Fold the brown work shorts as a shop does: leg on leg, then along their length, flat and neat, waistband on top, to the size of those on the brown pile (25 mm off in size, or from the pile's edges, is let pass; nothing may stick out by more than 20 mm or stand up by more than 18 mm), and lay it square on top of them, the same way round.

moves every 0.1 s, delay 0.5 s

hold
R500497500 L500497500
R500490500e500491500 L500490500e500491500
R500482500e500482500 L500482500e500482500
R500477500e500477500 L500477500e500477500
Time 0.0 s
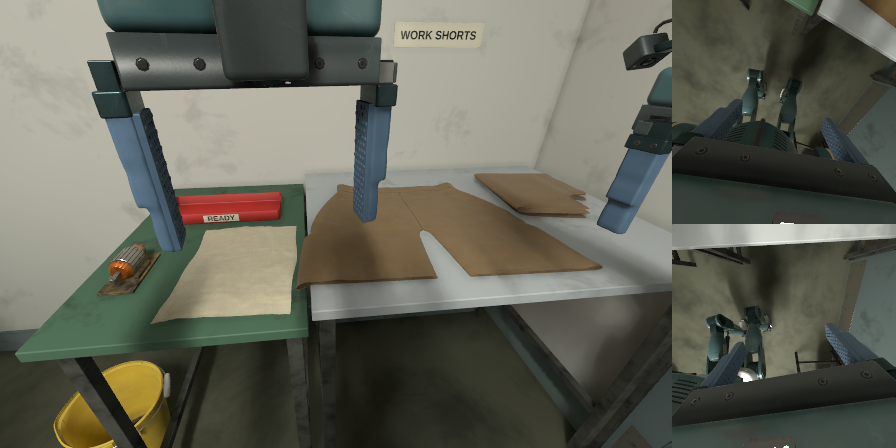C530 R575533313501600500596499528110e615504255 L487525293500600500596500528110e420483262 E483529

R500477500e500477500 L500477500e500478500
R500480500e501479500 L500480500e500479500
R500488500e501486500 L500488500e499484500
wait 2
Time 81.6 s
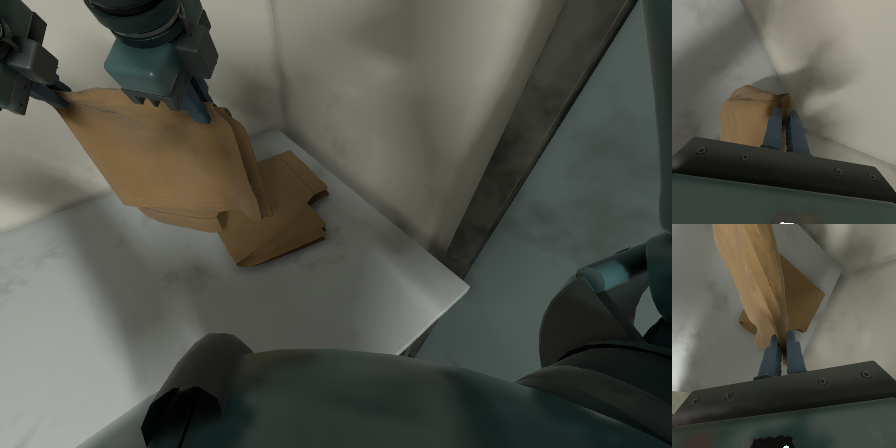C549 R455549344495589545523458588008e529483307 L404549357479574564519439576008e377513257 E480549

R520500514505510498500 L526499530507508498500
R520500514504510498500e504502504 L527500531507508498500
R520500515504510498500e506506509 L527500531507508498500
R520500515504509497500e507508512 L528500529507508498500
R520500514504509497500e507508511 L528500528507508497504
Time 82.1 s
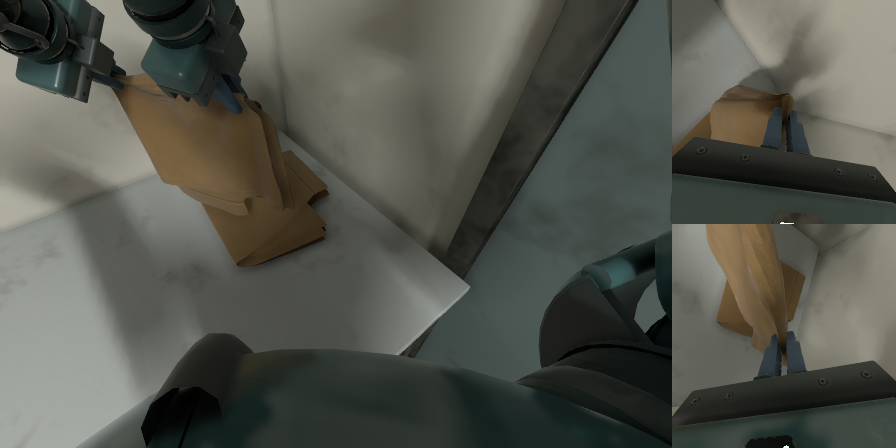C549 R464548351507586551536450579008e530481306 L417549373493565576530429564008e383515266 E480549

R520500514504509497500e506506508 L528500528507507497500
R520500514504509497500e506507508 L528501527506507497500
R520500514503508498500e507508509 L528500526506507497500
R520501513503508498500e507507508 L528501525506507497500
R520500513503508497500e506508508 L527500524505506497500
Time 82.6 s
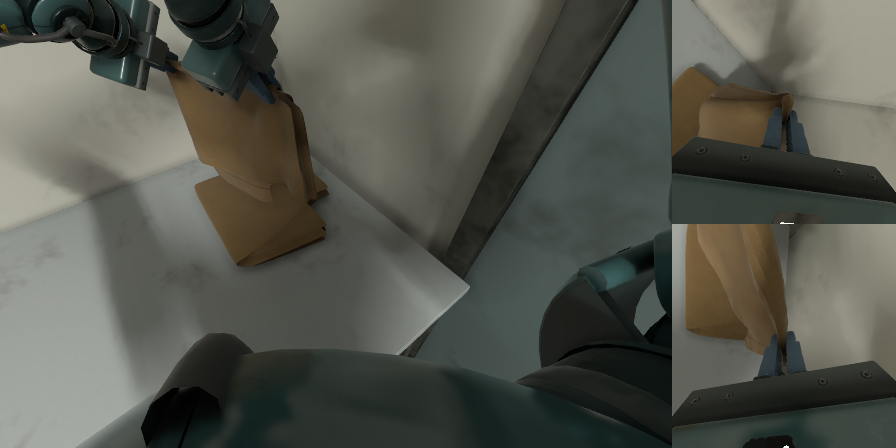C549 R475549359520581554547443568008e533484310 L432550388507556583535421550008e392520276 E480549

R518500513503507497500e506509509 L527500523505506497500
R518500512503507497500e505507507 L526501521505506497500
R518500512503507497500 L525501520505505497500
R516500510502506497500 L524500519504505497500
R515500510502505498500e505506505 L523500518503505497500
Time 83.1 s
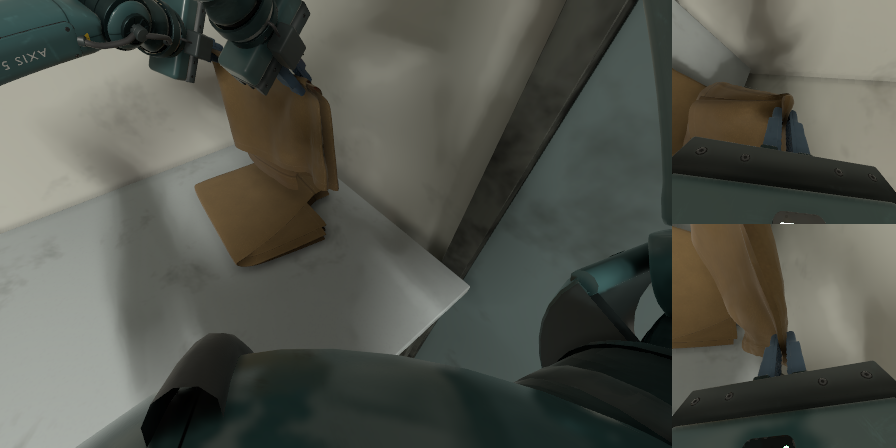C549 R486550367532577555554437557008e537487314 L448550402521547586535414538008e405526286 E480549

R514500510502505498500e507509508 L522500517503505497500
R513500508502505498500e505508507 L519501514504504498500
R508500504e502503503 L511501508503502499500
L503500503
hold
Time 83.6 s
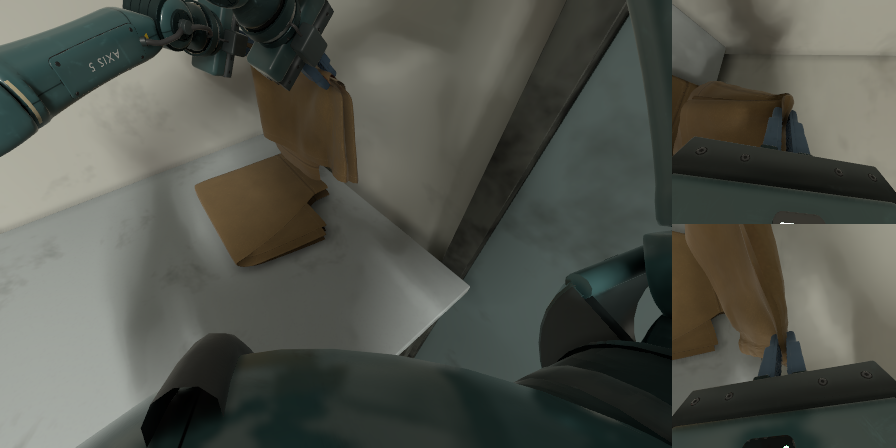C549 R495550373542573554556433548008e539491317 L461550412533540586533410529008e421533293 E480549

hold
hold
hold
hold
hold
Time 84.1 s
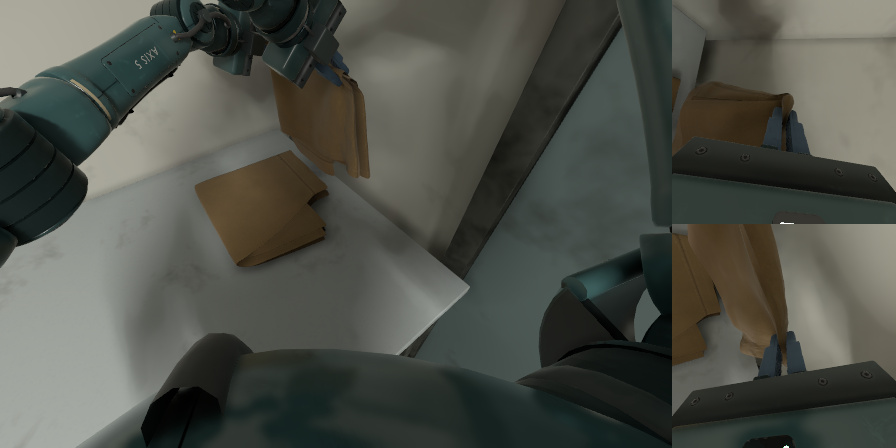C549 R499550375545572553557431545008e541493319 L467551416536536586532409525008e433536295 E480549

hold
hold
hold
hold
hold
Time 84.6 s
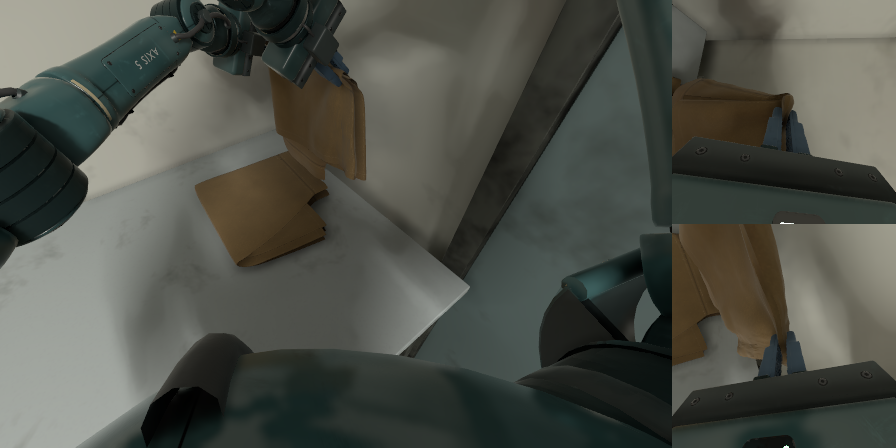C549 R499550375545572553557431545008e541493319 L467551416536536586532409525008e432536295 E480549

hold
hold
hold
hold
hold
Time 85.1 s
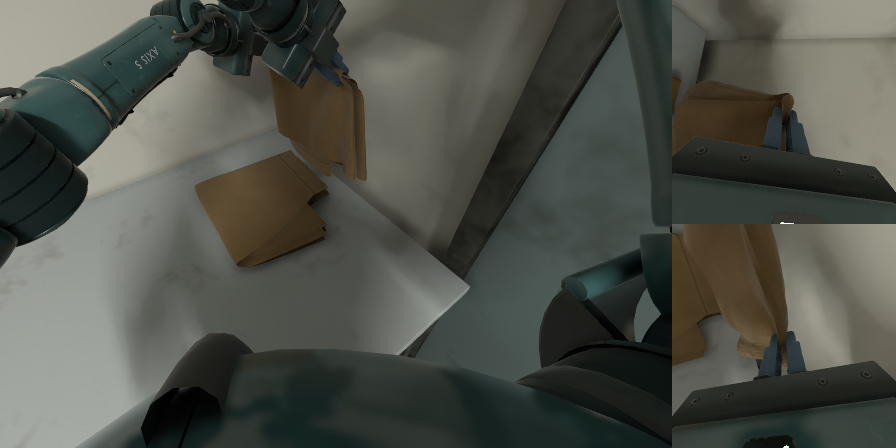C549 R499550375545572553557431545008e541493319 L467551416536536586532409525008e432536295 E480549

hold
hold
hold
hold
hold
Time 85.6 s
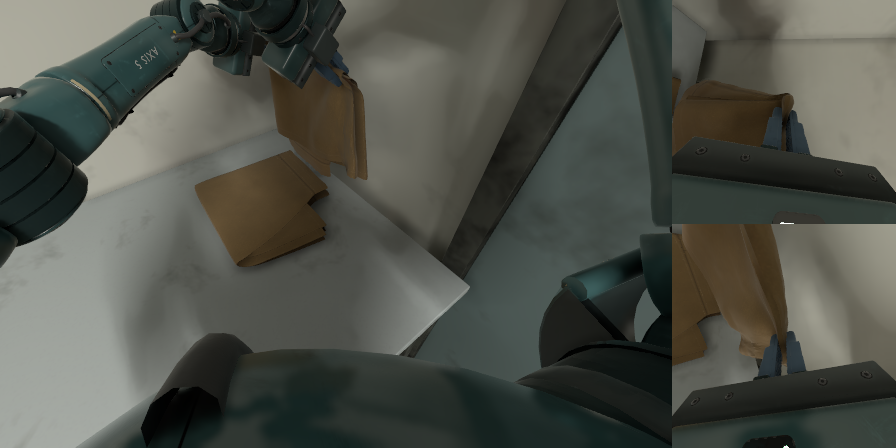C549 R499550375545572553557431545008e541493319 L467551416536536586532409525008e432536295 E480549

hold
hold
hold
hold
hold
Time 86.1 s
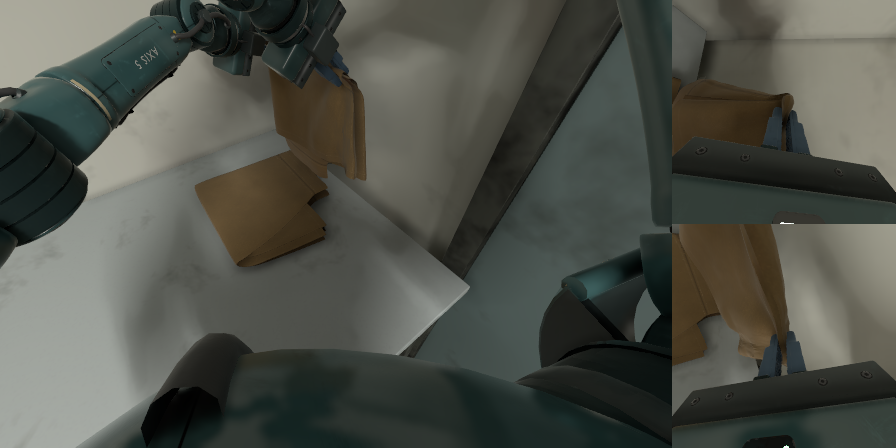C549 R499550375545572553557431545008e541493319 L467551416536536586532409525008e432536295 E480549

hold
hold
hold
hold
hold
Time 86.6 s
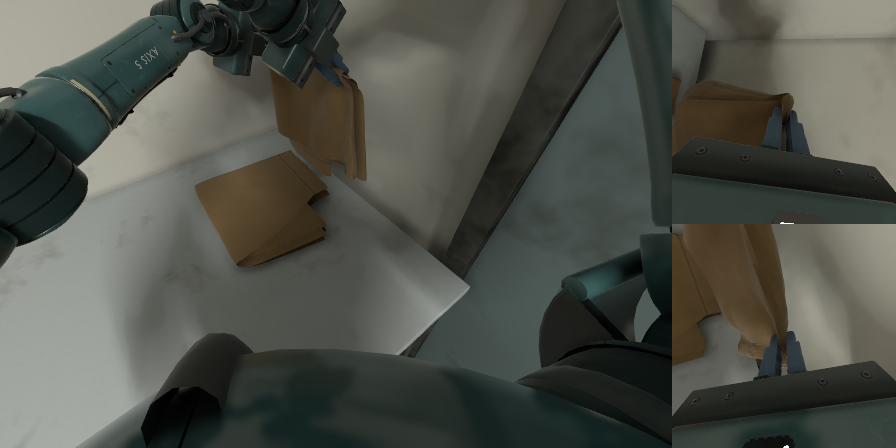C549 R499550375545572553557431545008e541493319 L467551416536536586532409525008e432536295 E480549

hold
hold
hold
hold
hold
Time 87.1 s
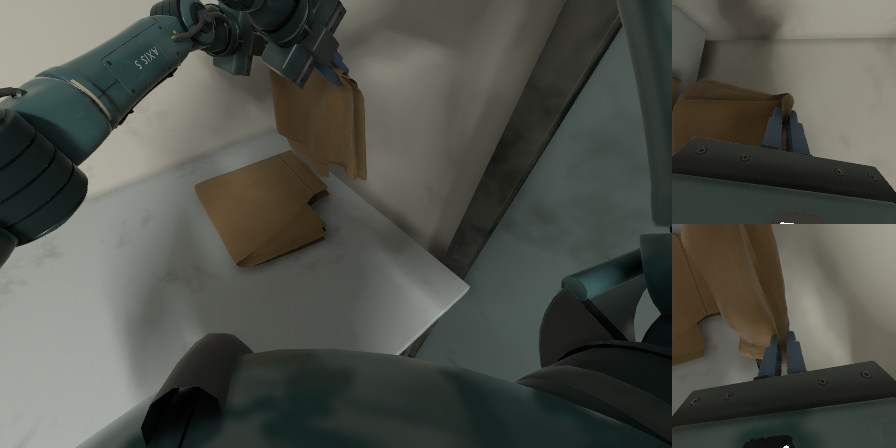C549 R499550375545572553557431545008e541493319 L467551416536536586532409525008e432536295 E480549

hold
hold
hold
Re495493494
Re490486488
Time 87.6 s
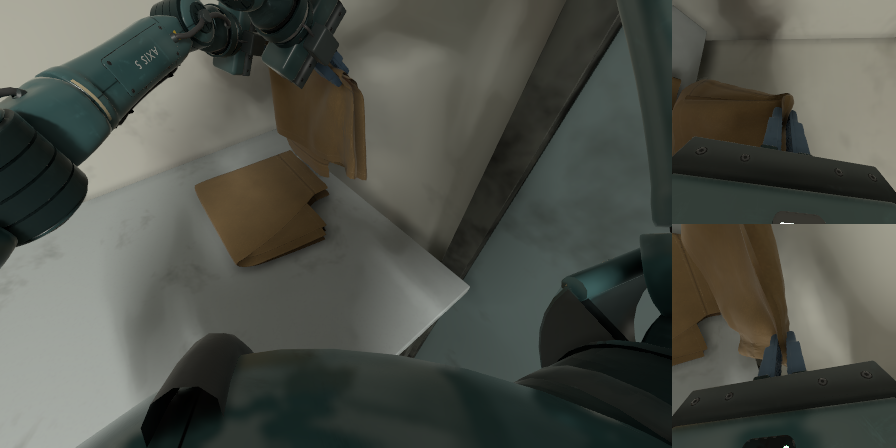C549 R499550375545572553557431545008e541493319 L467551416536536586532409525008e432536295 E480549

R500498500e487484485
R501499500e487485484
Re490489488
hold
hold
